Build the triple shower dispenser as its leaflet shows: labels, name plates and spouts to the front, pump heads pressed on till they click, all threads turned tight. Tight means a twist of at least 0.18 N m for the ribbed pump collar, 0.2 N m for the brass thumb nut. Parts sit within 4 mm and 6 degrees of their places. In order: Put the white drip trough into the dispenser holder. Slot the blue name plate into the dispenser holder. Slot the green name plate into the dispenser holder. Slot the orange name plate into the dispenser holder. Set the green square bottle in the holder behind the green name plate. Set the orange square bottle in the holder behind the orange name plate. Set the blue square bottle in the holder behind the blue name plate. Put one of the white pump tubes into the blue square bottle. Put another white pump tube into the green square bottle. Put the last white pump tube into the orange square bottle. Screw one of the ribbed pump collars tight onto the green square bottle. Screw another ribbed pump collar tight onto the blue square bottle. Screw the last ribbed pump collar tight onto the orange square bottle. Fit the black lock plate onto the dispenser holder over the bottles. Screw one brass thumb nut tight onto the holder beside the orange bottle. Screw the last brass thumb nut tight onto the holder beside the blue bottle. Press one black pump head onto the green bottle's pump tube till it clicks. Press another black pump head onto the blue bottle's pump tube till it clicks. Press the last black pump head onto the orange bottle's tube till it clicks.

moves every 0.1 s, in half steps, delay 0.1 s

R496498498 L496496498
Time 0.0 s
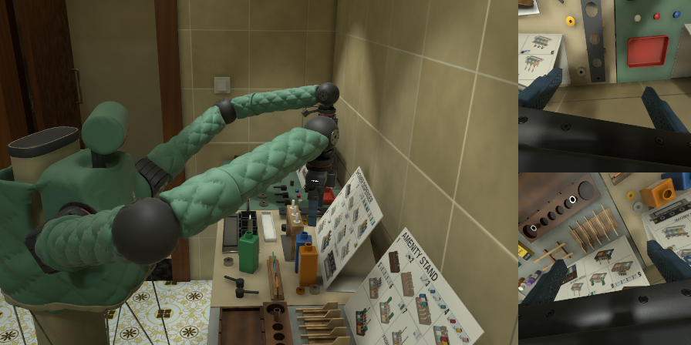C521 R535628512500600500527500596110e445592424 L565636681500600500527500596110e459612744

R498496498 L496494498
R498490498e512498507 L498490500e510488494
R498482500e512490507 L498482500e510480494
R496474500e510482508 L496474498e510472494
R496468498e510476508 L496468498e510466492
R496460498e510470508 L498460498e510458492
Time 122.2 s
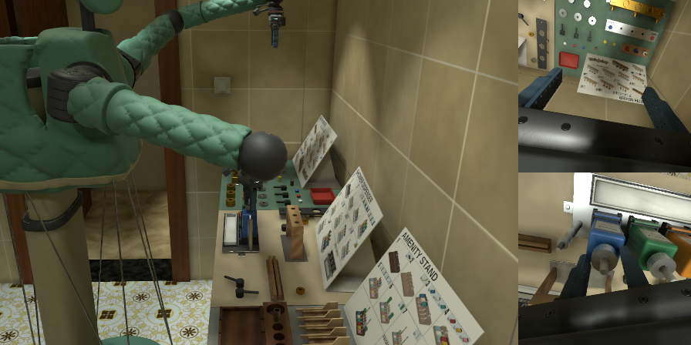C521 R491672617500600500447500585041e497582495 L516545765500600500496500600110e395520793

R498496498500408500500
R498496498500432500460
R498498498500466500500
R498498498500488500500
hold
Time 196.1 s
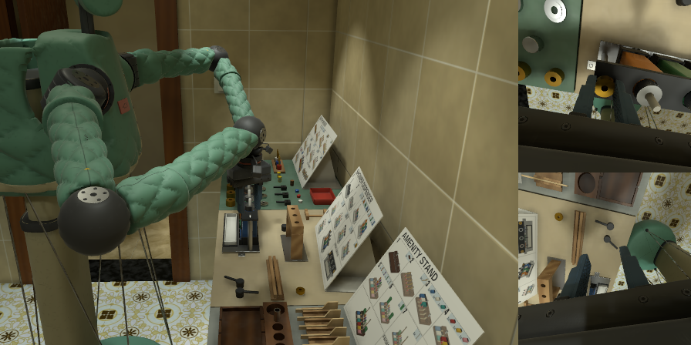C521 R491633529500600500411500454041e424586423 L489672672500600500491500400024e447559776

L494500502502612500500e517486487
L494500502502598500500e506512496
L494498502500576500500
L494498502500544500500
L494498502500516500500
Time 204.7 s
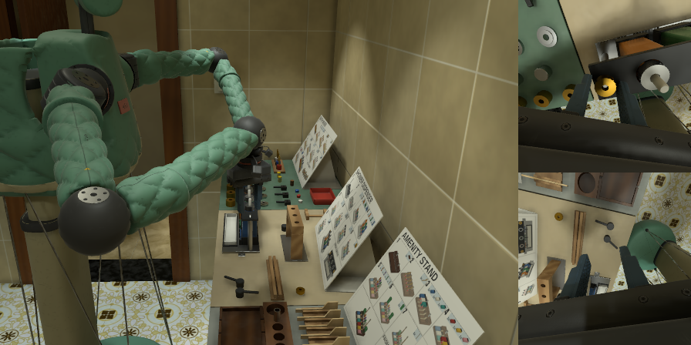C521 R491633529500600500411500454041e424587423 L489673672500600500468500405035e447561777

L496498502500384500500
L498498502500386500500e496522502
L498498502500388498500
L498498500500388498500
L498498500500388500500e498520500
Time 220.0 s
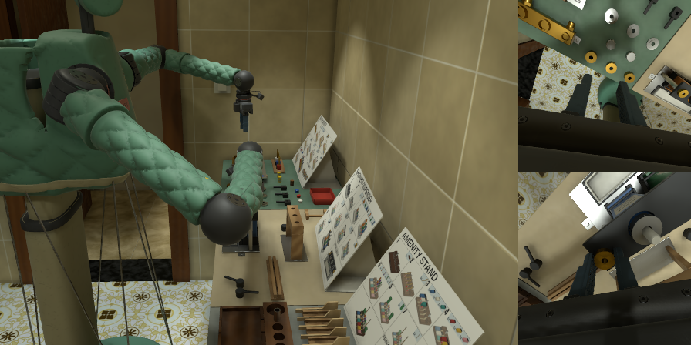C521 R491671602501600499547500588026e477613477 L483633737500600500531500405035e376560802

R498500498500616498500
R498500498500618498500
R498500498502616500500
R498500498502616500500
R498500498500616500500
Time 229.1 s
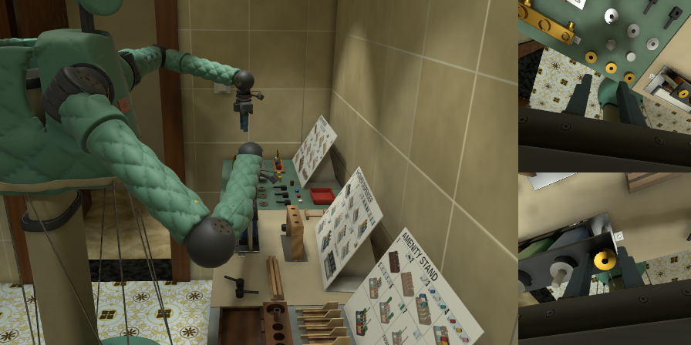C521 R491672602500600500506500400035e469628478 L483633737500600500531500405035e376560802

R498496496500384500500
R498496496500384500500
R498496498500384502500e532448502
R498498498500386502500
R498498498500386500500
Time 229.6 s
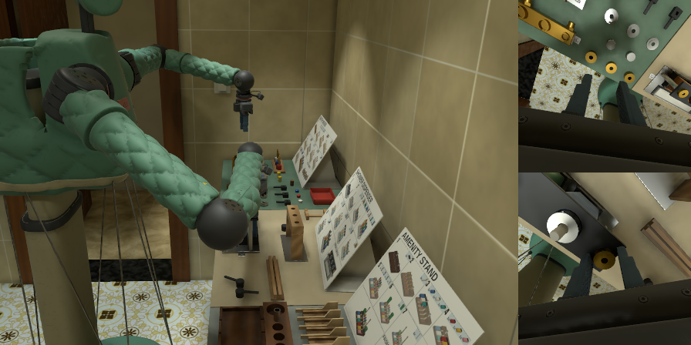C521 R491672602500600500589500454035e476615477 L483633737500600500531500405035e376560802

R498498498502384500500
R498496498502384500500
R498496498500386500500
R498496498500386500500
R498498498500386500500e525454513
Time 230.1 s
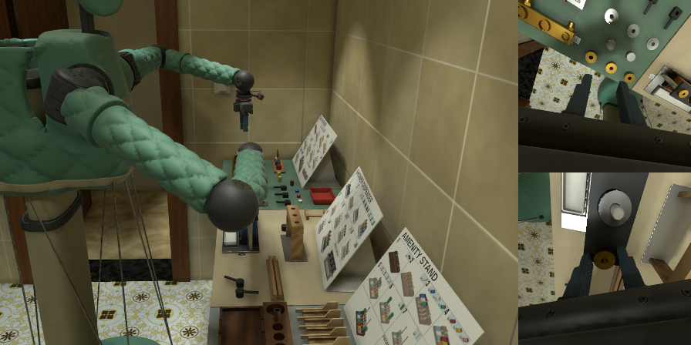C521 R491672602500600500585500552035e481603476 L483633737500600500531500405035e376560802

R498498498500386500500
R498496500500386500500
R498496498500384500500
R498496498500384500500
R498498498500386500500
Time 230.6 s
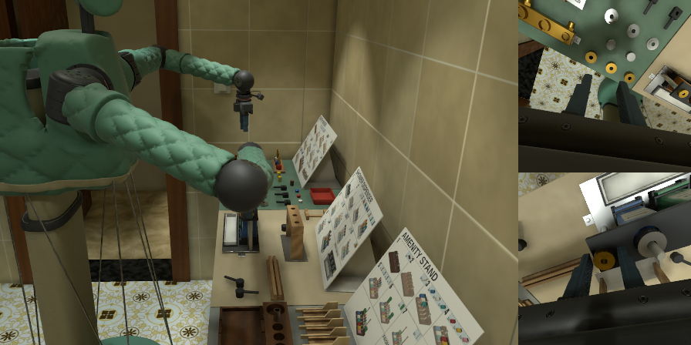C521 R491672602500600500498500600035e486592478 L483633737500600500531500405035e376560802

R498498498500386500500
R498498496498390500500
R498496498500408500500e517464517
R498496498500434500465
R498498498500462500500
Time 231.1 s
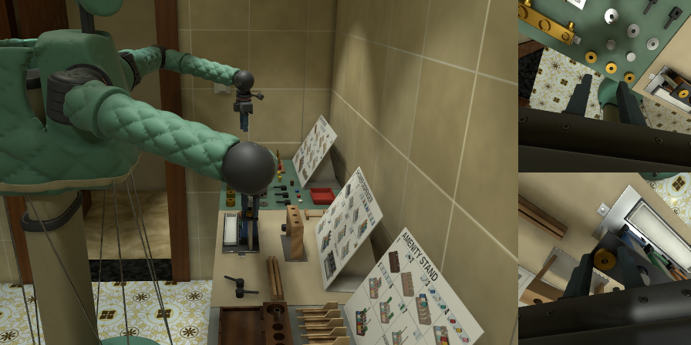C521 R491672602500600500417500555035e490582480 L483633737500600500531500405035e376560802

hold
hold
R498498498500506500500
R498498498500534500500
R498498498500568500500
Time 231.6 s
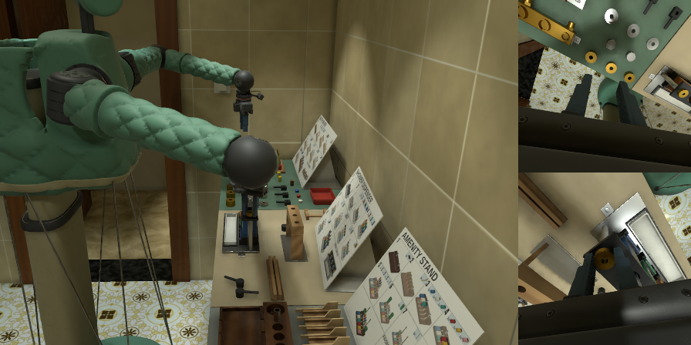C521 R491672602500600500409500541026e490580481 L483633737500600500531500405035e376560802

R498498498500596500500
R498498498500612500500
R498498498500620500500
R498498498502618500500
R498498498502618500500e486542499
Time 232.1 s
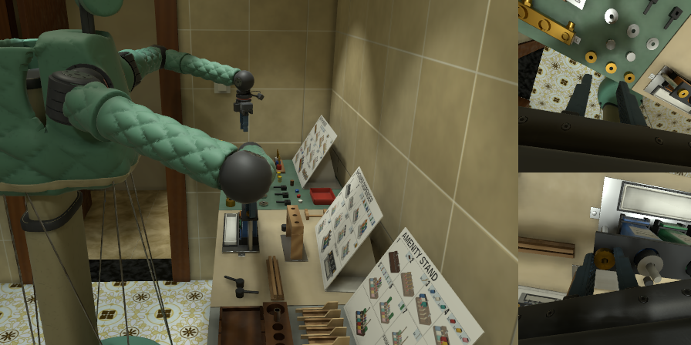C521 R491672602500600500469500595026e487589479 L483633737500600500531500405035e375560802

R498498498500616500500
R498498498500618500500
R498498498500620500500
R498498498500618500500
R498498498500620500500e484544503
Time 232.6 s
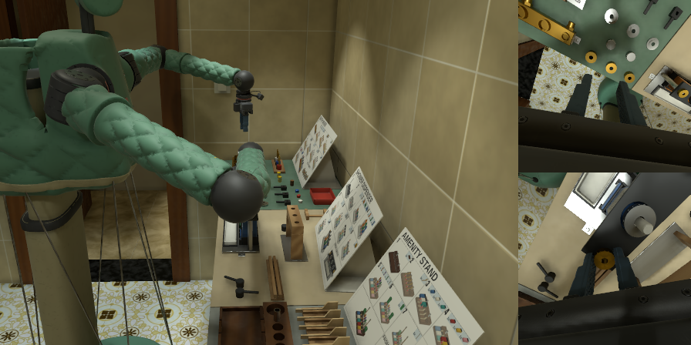C521 R491672602500600500567500574026e483600477 L483633737500600500531500405035e375560802

R498498498500620500500
R498498498500616500500
R498498498500618498500
R498498498500618498500
R498498498500618500500e480546509
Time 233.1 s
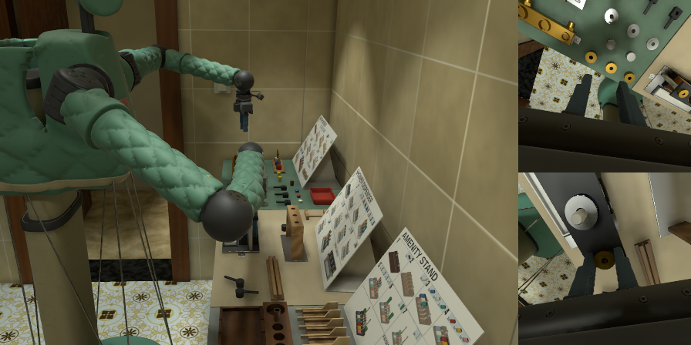C521 R491672602500600500597500476026e477612476 L483633737500600500531500405035e376560802

R498498498500618500500
R498498498500618500500
R498498498500616500500
R498498498500616498500
R498498498500618498500
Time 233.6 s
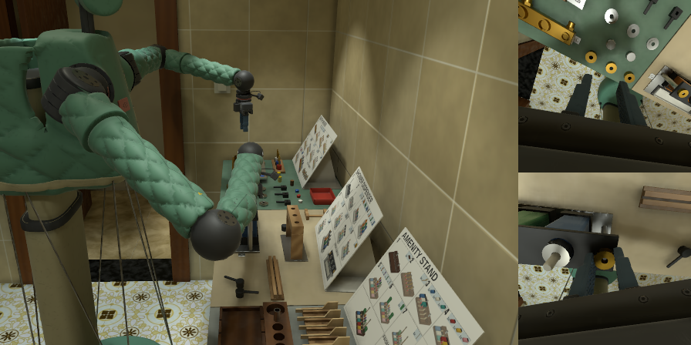C521 R491672602500600500527500404026e470625478 L483633737500600500531500405035e376560802

R498498498500620500500e475552517
R498498498500620500500
R498498498500616500500
R498498498500618500500
R498498498502606500500
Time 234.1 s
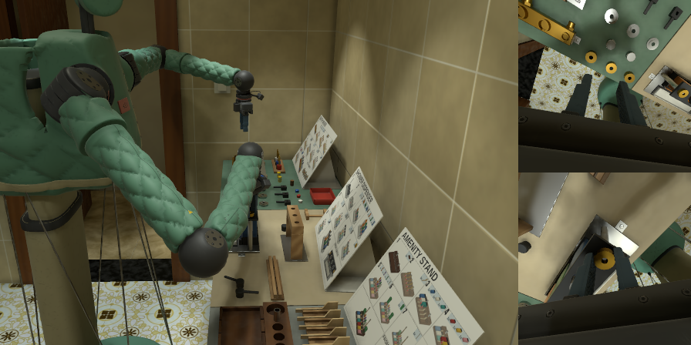C521 R491672602500600499429499429026e462639481 L483633737500600500531500405035e376560802

R498498498502588500500
R498500498500552500500
R498500498500522500500
hold
hold
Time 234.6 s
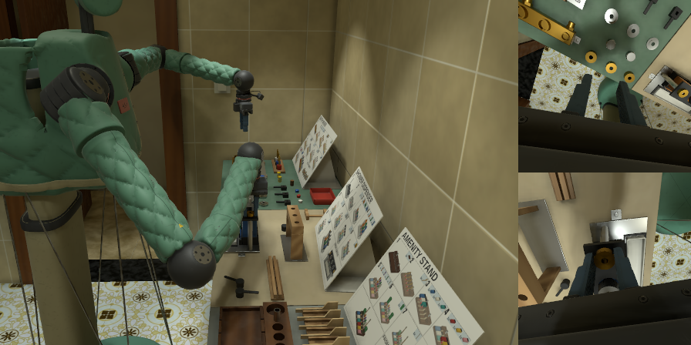C521 R491672602500600500401500485026e455648485 L483633737500600500531500405035e376560802

R498500498500498500510
R498500498500498500509
hold
hold
R498496498500484500500
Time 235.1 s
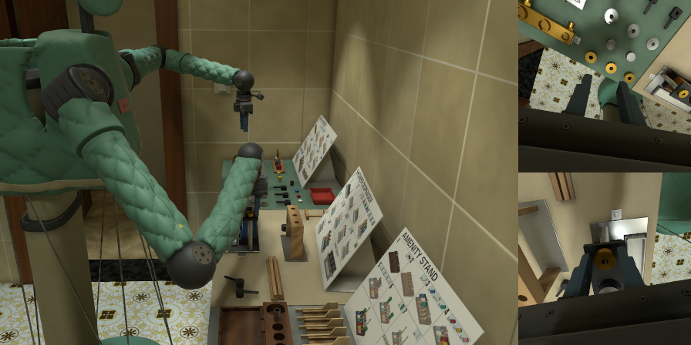C521 R491672602500600500401500485035e455648485 L483633737500600500531500405035e376560802

R498496498500450500500
R498496498500416498500
R500496498500394498500
R498496498500384500500
R498498498500380502500
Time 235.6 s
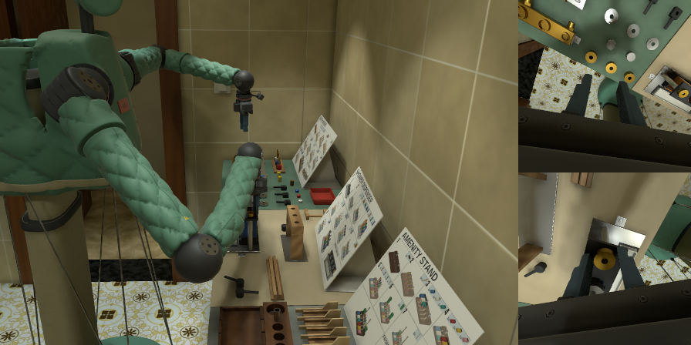C521 R491672602501600499422500437035e461641482 L483633737500600500531500405035e376560802

R498498496500382502500
R498496498502380500500e538440490
R498496498502382500500
R498496498500382500500
R498496498500382500500
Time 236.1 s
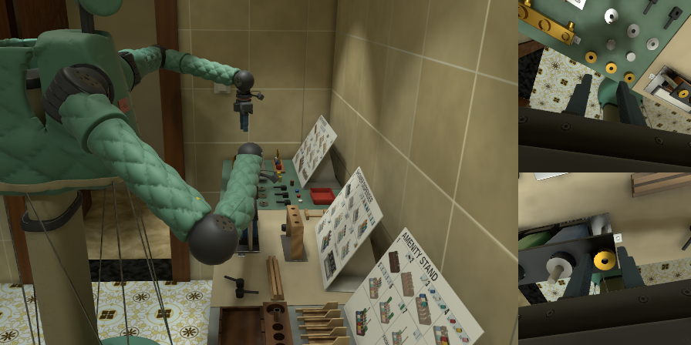C521 R491672602500600500518500402035e470625478 L483633737500600500531500405035e376560802

R498496498500382500500
R498496498500380502500
R498498498500382502500
R500498498502380500500
R498498498502382500500e526450505
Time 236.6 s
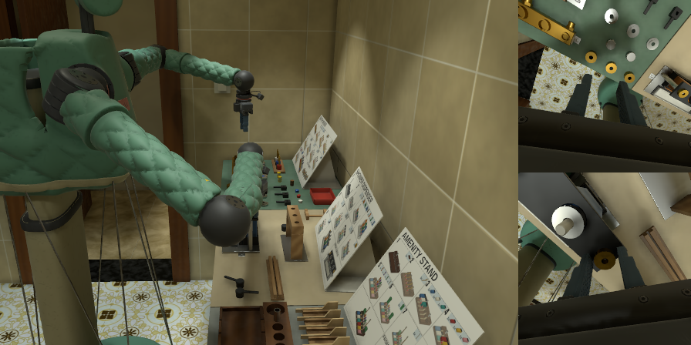C521 R491672602500600499595500469035e477613477 L483633737500600500531500405035e376560802

R498496498500382500500
R498496498500382500500
R498496498500380500500
R498496498500382500500
R498498498500382500500
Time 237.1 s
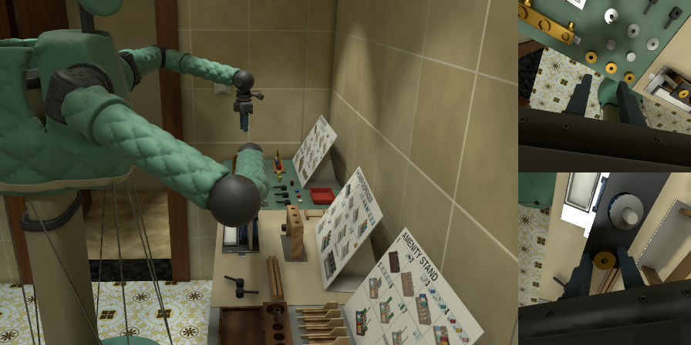C521 R491672602500600500573500568035e482601477 L483633737500600500531500405035e376560802

R498498498500382502500
R498496498500380500500e523454515
R498496498500378500500
R498498498500380500500
R498498498500382500500
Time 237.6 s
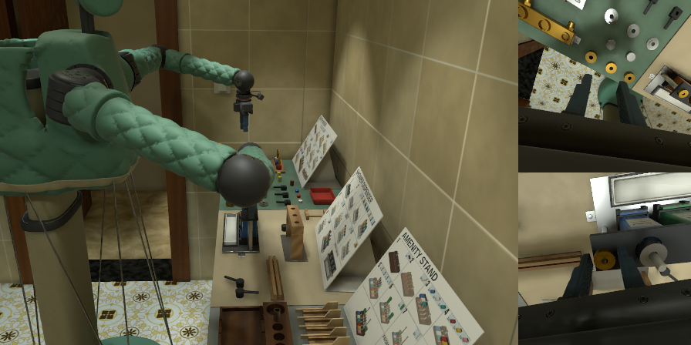C521 R491672602500600500475500597035e487589479 L483633737500600500531500405035e376560802

R498496498500392500500
R498496498500418500500
R498498498500446500465
R498498498500476500500
R498498498500494500500
